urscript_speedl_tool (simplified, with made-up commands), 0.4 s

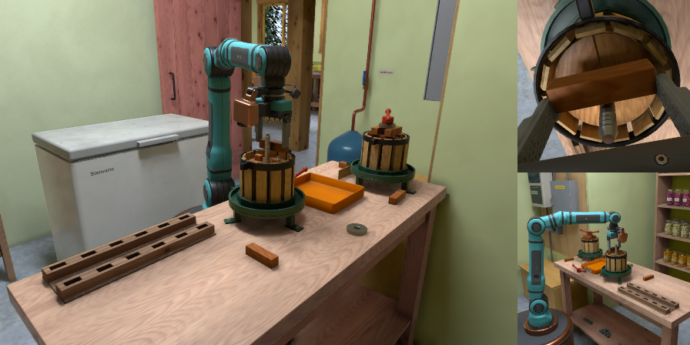R 39 255 1053, 0 100 0, 73 0 -68, 93. Base. Camera 500, 0 32 95, 100 0 0

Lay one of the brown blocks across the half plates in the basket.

speedl(in_tool([0.000, -0.001, 0.046, 0.00, 0.00, 0.00]), a=5)
rq_move(62)
set_base([0.000, 0.000, 0.000])
